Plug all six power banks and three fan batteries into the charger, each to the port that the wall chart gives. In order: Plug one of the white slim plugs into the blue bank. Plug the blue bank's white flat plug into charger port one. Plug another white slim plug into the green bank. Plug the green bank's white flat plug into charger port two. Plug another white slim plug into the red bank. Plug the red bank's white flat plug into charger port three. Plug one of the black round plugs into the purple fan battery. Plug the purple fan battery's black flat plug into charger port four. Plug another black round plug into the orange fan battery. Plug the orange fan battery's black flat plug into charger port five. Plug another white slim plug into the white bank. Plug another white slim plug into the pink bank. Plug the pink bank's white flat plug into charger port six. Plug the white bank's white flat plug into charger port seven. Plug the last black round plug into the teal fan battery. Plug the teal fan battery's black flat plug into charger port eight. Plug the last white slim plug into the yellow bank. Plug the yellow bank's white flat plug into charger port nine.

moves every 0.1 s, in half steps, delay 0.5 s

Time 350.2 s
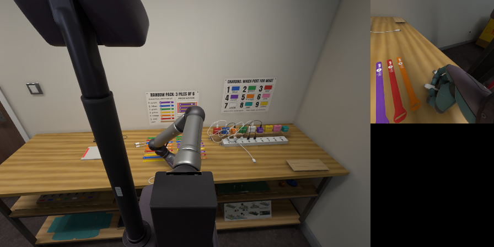C532 R496707456535587535571500429001t518535606i519558608m507543570r490540562l479539556e515603434

Rt501508496i502490494m500500497l500501498
Rm500501498r500501498
Rl500501499
R502500498m500501500r499502499
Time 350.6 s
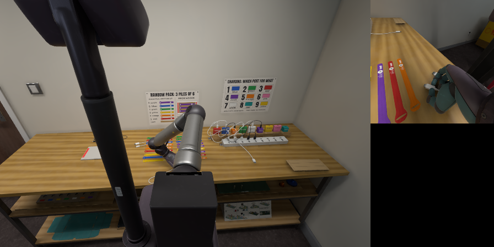C532 R496705456535587535571500429001t517535606i518558609m507543566r490541559l479540553e515601434

R502508498
R502516498
R500520498
R500516498
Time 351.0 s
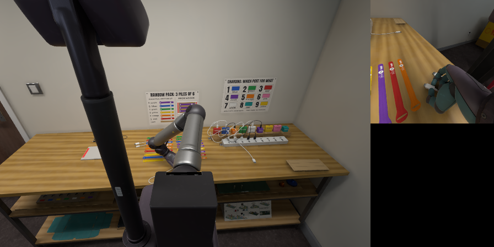C532 R496704456535587535571500429001t518535606i518558609m507544563r490542556l478541551e515601434

R502510498
hold
Rt500509495
Rt500511494i502488492
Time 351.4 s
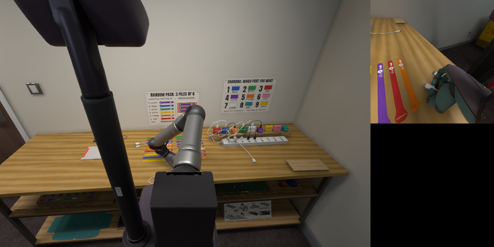C532 R496706456535587535571500429002t518535606i519558609m507545563r490543556l478541551e515602434

Rt501513493i503486491
Rt501515492i503485490
R502502498t501512494i503487492
Rt500504498i501495498
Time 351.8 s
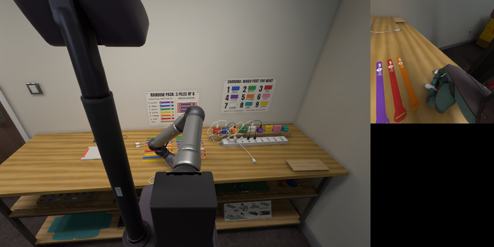C532 R496707456535587536571500429002t518535606i519558609m507545563r490543556l478541551e515603435

R502504498t500499500i499501500
Rt500497500i500503500
Rt500495502i499504500
Rt500496501
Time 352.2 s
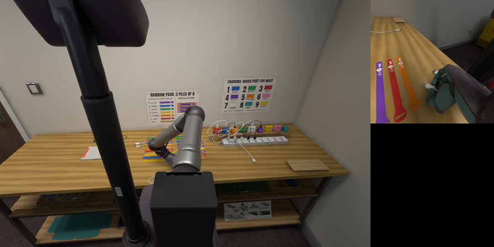C532 R496707456535587536571500429002t518535606i519558609m507545563r490543556l478541551e515603435

Rt500499500i500503500m500500501
R502498498t500501499i500503500
Ri500503500
Rt499505500i500495500m500499511r501497510l501498509
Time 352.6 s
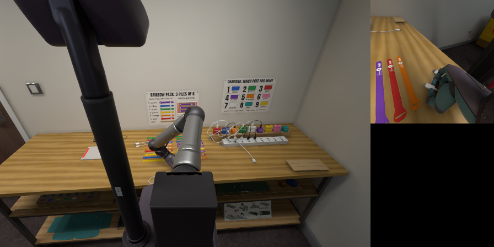C532 R496708456535587536571500429005t518533606i518560608m507545563r490543556l478541551e515603435

R502496498
hold
R502496498t500498500i500499499
Rt501505497i502493496m500500499r499500500l500500499
Rt502512492i503487491m500500497r500500497l500500497
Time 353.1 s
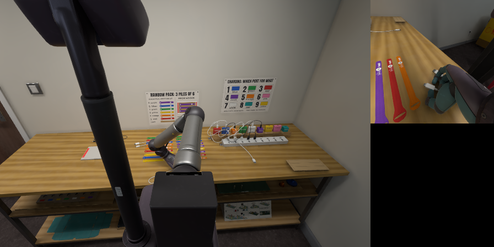C532 R496708456535587535571500429008t518531606i518564608m507545564r490543556l478541551e514603435

Rt502518489i503483489r500500497
R502494500m500500497r500500497l501500497
R502492500t502517490i502482489m500500497r500500497
R502484498t502517490m500500497l501501498
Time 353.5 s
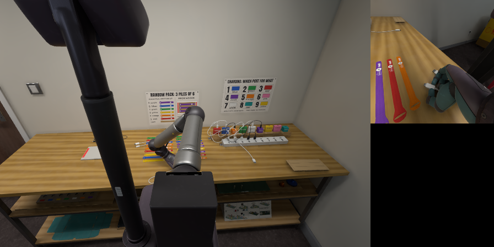C532 R496708456535587535571500429003t517534607i518560609m507543574r491540565l479539559e515603435

R500480498m500500497r500500497l500500498
R500482498m500500497l500500498
Rm500500497r500501497l500500498
hold
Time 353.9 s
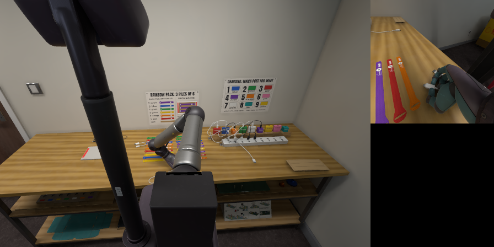C532 R496708456535587535571500429001t518535605i520559608m507544571r490540562l479539556e515603435

Rm500500497l500501498
hold
Rm500501498r499501499l500501499
R500494498
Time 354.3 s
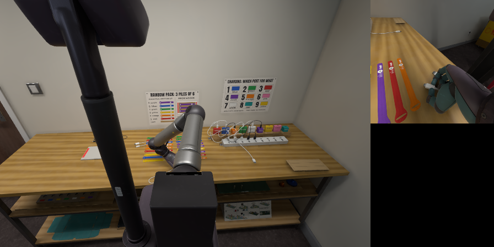C532 R496705456535587535571500429001t518535606i519559609m507544567r490540559l479540554e515601434

R496474494500502502500
R489446489498504504500i504482487r500502499l500501500
R479412482499510510500
R468386474497518514500e530428468
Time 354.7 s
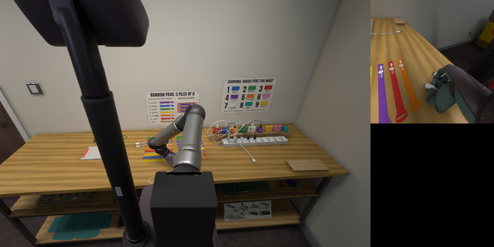C532 R496705456535587535571500429001t518535606i519559609m507544563r490541557l479541551e515601434

R457370467496526522500e539424461
R451366462496534530500e549426454
R449366458497542538500
R448370456499548544500
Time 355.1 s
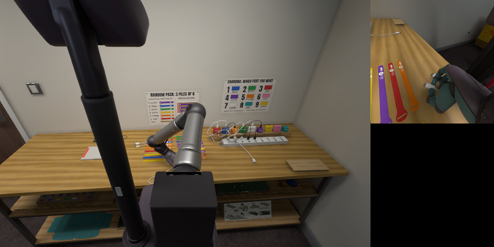C532 R495700455534587535570501428001t518535606i518559609m507545563r490542556l478542551e516599433

R455372459502550548500
R461376465506552550500
R472378472510552551500
R482380479514550549500e585444405
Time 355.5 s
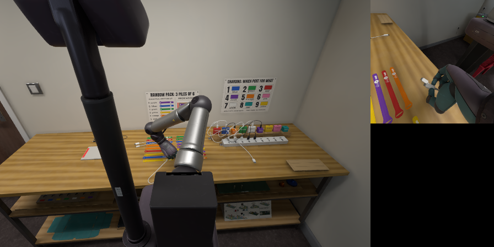C532 R487680450527592529558508419001t518535606i518559608m507545563r490543556l478542551e521587427

R493380485518548549500e584448395
R499378490522546544500e579452387
R508376495527546542500e582470389
R514372501529544540500e584490397
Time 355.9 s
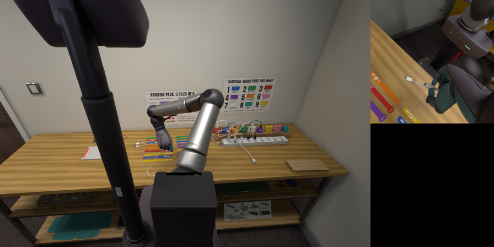C532 R479661444511596525531521407001t518535606i518559608m507545563r490543556l478542551e531575417

R523368508533542536500e587514411
R531362512533538532500e576514414
R535360517534534525500
R540358519532532522500
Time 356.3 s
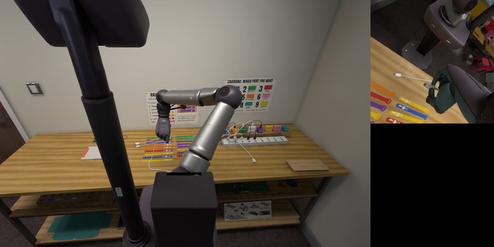C532 R477641442494594535499535406001t518535606i518559608m507545563r490543556l478542551e544566401

R540358519529528516500
R542360519527528508500
R543362511524534494500
R542368503519544481500
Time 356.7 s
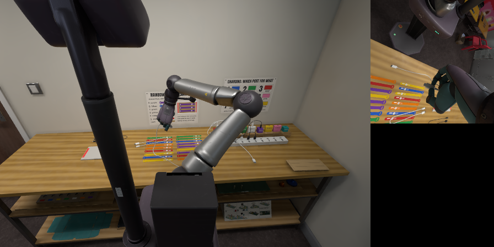C532 R480620444486584553471547417001t518535606i518559608m507545563r490543556l478542551e557565386

R537392487511558467500
R532418473505568456500
R532442467498576448500
R540458469498578448500e363422446
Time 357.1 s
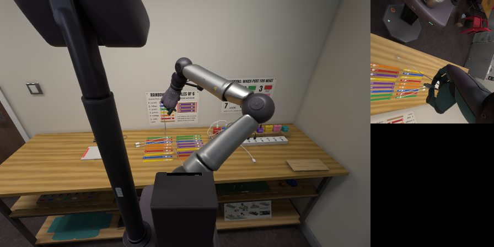C532 R487597448490573567454557432001t518535606i518559608m507545563r490543556l478542551e561563374

R567468487505570456500
R597472506515556465500
R621478529524532476500
R630484544531512484500e542516473
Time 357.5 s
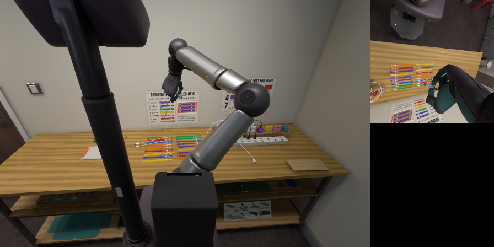C532 R495581447524568569447569451001t518535606i518559608m507545563r490543556l478542551e551552364

R618488547529498490500e556524476
R597492541525492492500
R562494525
hold
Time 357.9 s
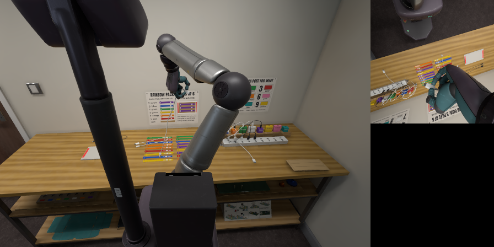C532 R507575445562556555451582472001t518535606i518559608m507545563r490543556l478542551e534542356

hold
hold
hold
hold
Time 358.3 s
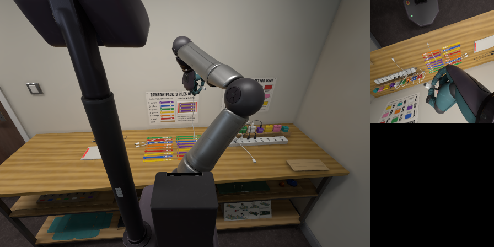C532 R525573452565543562455588486001t518535606i518559608m507545563r490543556l478542551e541545352

hold
B500499500
B500494500
B501486500
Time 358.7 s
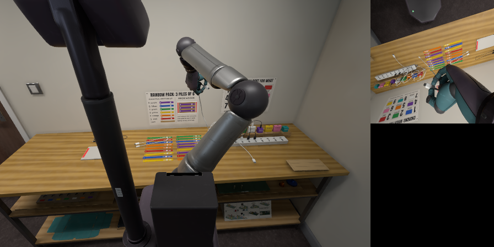C532 R527572454565541564456589487001t518535606i518559608m507545563r490543556l478542551e543546352

B502478500
B502470500
B502463500
B503456500
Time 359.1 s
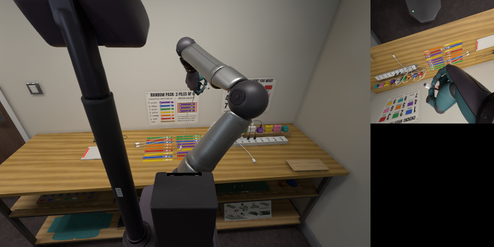C532 R527572454565541564457589487001t518535606i518559608m507545563r490543556l478542551e543546352

B504450499
B504445499
B504440500
B504436500
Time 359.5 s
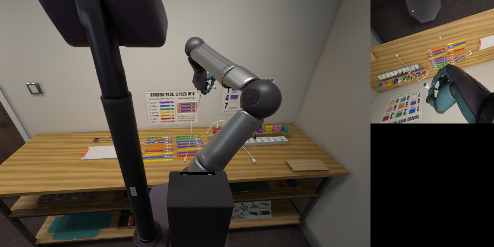C532 R538572454565541564457589487001t518535606i518559608m507545563r490543556l478542551e552546352

B504433500
B505431499
B505429499
B505429499
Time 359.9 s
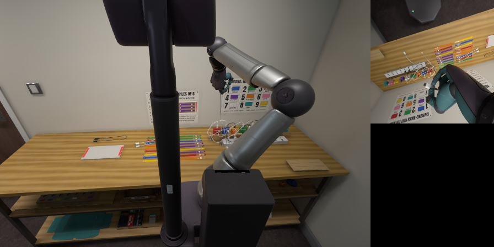C532 R560572456565541564456589487001t518535606i518559608m507545563r490543556l478542551e573546354

B505430500
B505431500
B504433500
B504436500
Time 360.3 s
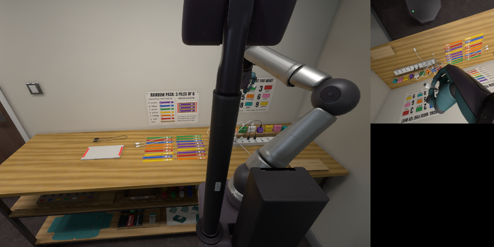C532 R590572458565541564456589487001t518535606i518559608m507545563r490543556l478542551e602546356

B504440499
B504445499
B503451500
B503458500
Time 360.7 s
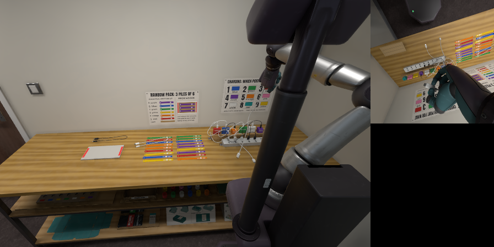C532 R621572460565541564456589487001t518535606i518559608m507545563r490543556l478542551e632546358

B502465500
B502472500
B501479500
B501487500
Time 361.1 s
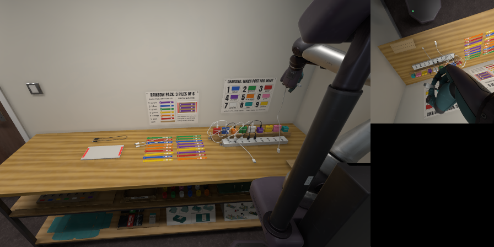C532 R647572462565541563456589487001t518535606i518559608m507545563r490543556l478542551e659546359

B501494500
hold
hold
hold
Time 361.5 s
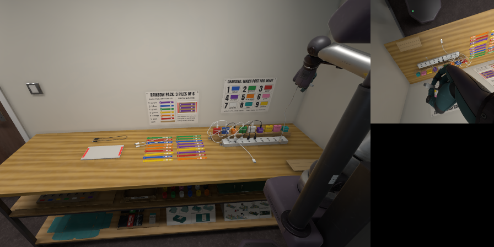C532 R661572462565541564456589487001t518535606i518559608m507545563r490543556l478542551e675546360

hold
hold
hold
hold
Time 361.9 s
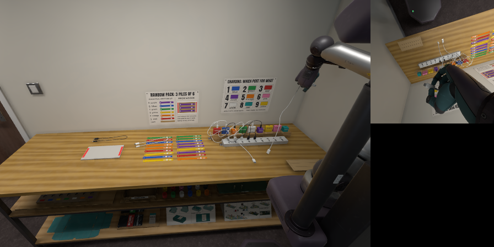C532 R663572463565541564456589487001t518535606i518559608m507545563r490543556l478542551e678546361

hold
hold
hold
hold
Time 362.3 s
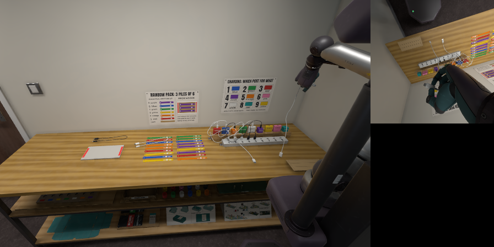C532 R663572463565541564456589487001t518535606i518559608m507545563r490543556l478542551e678546361

hold
hold
hold
hold
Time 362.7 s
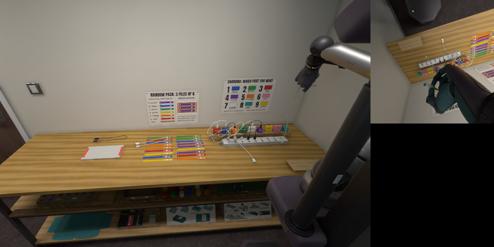C532 R663572463565541563456589487001t518535606i518559608m507545563r490543556l478542551e678546361

hold
hold
hold
R502524502
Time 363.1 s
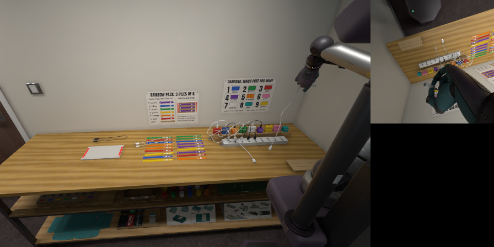C532 R663572463565541564456589487001t518535606i518559608m507545563r490543556l478542551e678546361

R503552508502498500500
R507586517504498500500
R512610529506496501500
R518622545508492501500e521512516
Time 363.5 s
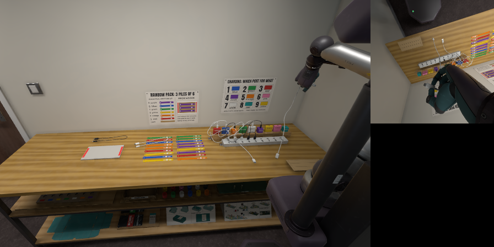C532 R663572463565541564456589487001t518535606i518559608m507545563r490543556l478542551e678546361

R521626558508490501500e520514526
R524624568510486501500
R524620576510484503500
R527618580512478503500
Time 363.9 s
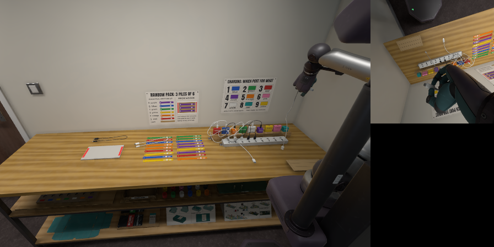C532 R664581465565540564457589488001t518535606i518559608m507545563r490543556l478542551e680547361

R529616582512474505500
R529614584512470505500
R531612586511466507500
R531610588511466511500
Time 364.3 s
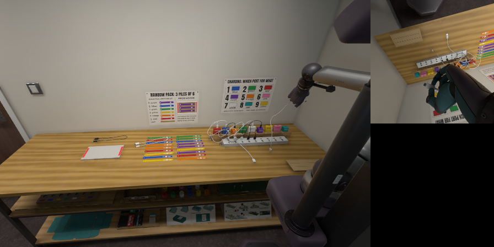C532 R667601474562537569457590490001t518535606i518559608m507545563r490543556l478542551e683549365

R533610588509466515500
R534608590506472526500
R534606592501478536500
R534604594498486550500
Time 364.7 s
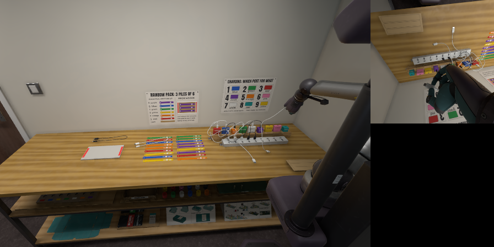C532 R671619488551534579456589490001t518535606i518559608m507545563r490543556l478542551e690556374

R534602594495492561500
R532598592494498567500
R529592588494502571500
R527586582494506573500
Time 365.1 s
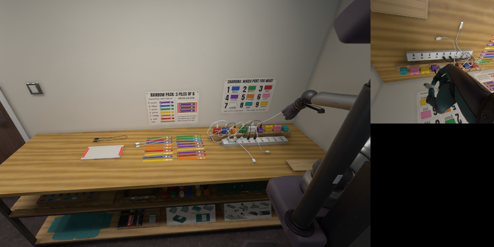C532 R676636503533535588449585485001t518535606i518559608m507545563r490543556l478542551e703571384

R527580578494508575500
R524574576496512575500
R522572572498512572500
R517564563499512564500
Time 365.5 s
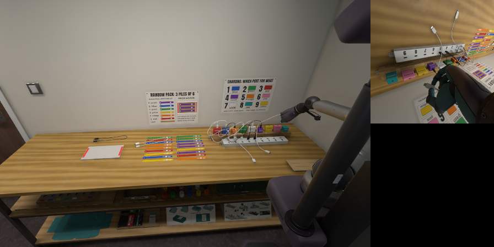C532 R680652518517546587426564481001t518535606i518559608m507545563r490543556l478542551e713598395

R514552549500512552500
R508534529501508534500
hold
hold
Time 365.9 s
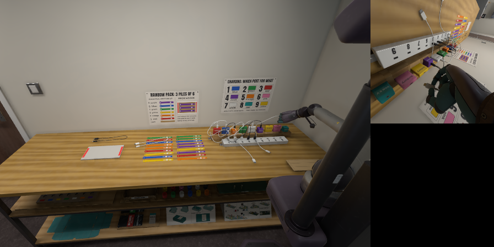C532 R684665531500552585406528483001t518535606i518558608m507545563r490543556l478542551e712624405

R500500500
hold
hold
hold
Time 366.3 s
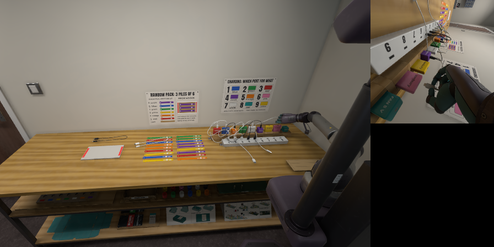C532 R686673539490551585401501488001t518535606i518559608m507545563r490543556l478542551e705639413

hold
hold
hold
hold
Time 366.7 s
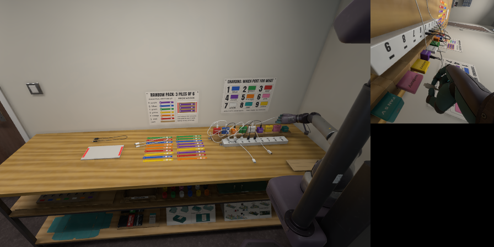C532 R686674540490551586401500489001t518535606i518559608m507545563r490543556l478542551e704640414

hold
R500502500502504498500
R500508502502508496500
R500512500
R500512500
R500508498
R500506498
R500506498
hold
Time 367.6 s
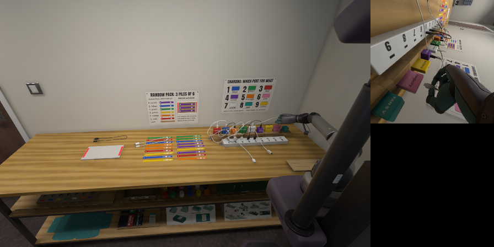C532 R686674540492550586400501490001t518535606i518559608m507545563r490543556l478542551e704641413

R498504498
R498506498
R500508498
hold
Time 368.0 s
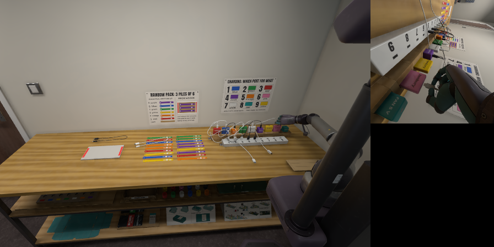C532 R686676540494550586400502492001t518535606i518559608m507545563r490543556l478542551e704641413

R500506496
hold
hold
hold
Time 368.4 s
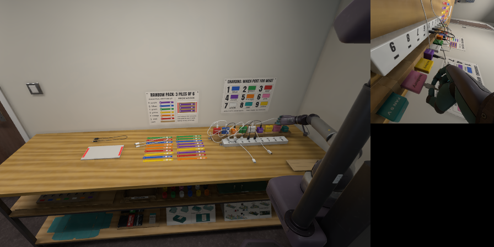C532 R687677540494550586400502492001t518535606i518559608m507545563r490543556l478542551e704642413

hold
hold
hold
R502506498498500502500
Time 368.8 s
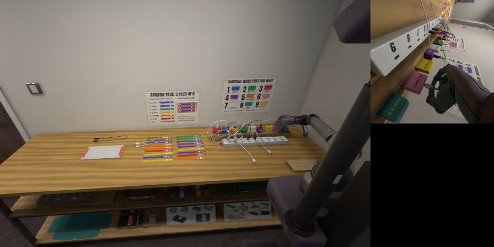C532 R686677540494550586400501492001t518535606i518559608m507545563r490543556l478542551e704642413

R504506500497500514500
R506508500498500524500
R506508498498500524500
R504508498499500514500
